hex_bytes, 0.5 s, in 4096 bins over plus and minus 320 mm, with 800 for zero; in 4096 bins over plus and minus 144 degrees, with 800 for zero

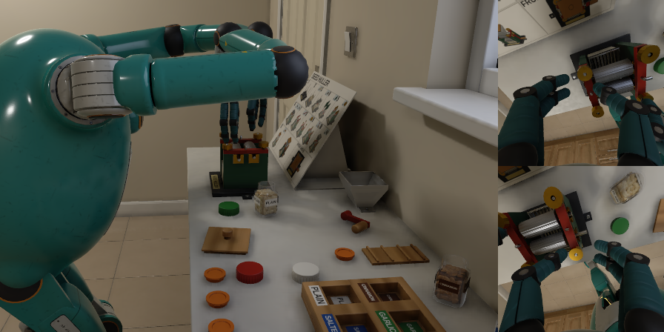R -36 303 1165, 4 100 -1, -13 0 -99, 40, tips 0 -29 146, 12 28 147, -12 28 147. L 22 304 1296, -3 100 1, -25 0 -97, 34, tips 0 27 145, 12 -25 146, -12 -24 146. Base. Camera 1284, 1 32 95, 100 -2 0

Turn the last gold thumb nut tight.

90D8418037F77E5534AEE80080080080080080080080080070C7C17FF80A81F4A2B0B8008008008007FA801800800800800800800
